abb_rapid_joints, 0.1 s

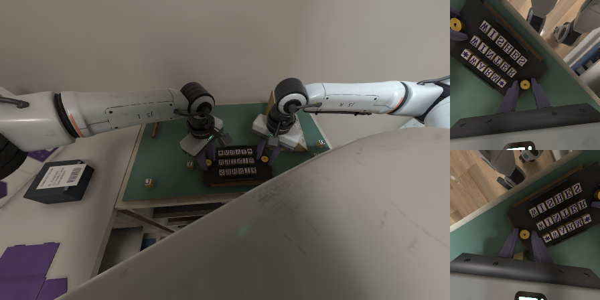R joints 54 75 -68 133 -105 87 118, 316 -297 47, 0 0 -100, 88 48 0, 35. L joints 93 -9 -107 78 -83 74 -68, 399 -110 47, 0 0 -100, -45 89 0, 35. Torso joints 352. Base. Head -28 55. Camera 133 -34 510, 50 -27 -82, -48 -88 0
T_ROB_R: MoveAbsJ [54.3,74.8,-67.5,132.7,-104.7,87.4,118.0], vmax, fine, tool0;
T_ROB_R: g_MoveTo 35.3;
T_ROB_L: MoveAbsJ [92.9,-8.5,-106.6,77.7,-83.4,74.0,-68.4], vmax, fine, tool0;
T_ROB_L: g_MoveTo 34.7;
Set_torso [352.4];
Set_base [0.0,0.0,0.0];
Set_head [-28.4,55.2];

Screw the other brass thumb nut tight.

T_ROB_R: MoveAbsJ [55.8,74.9,-69.9,132.6,-105.1,86.4,88.7], vmax, fine, tool0;
T_ROB_L: MoveAbsJ [93.8,-9.0,-108.3,77.5,-82.0,72.5,-39.5], vmax, fine, tool0;
Set_torso [355.6];
Set_head [-28.3,55.2];
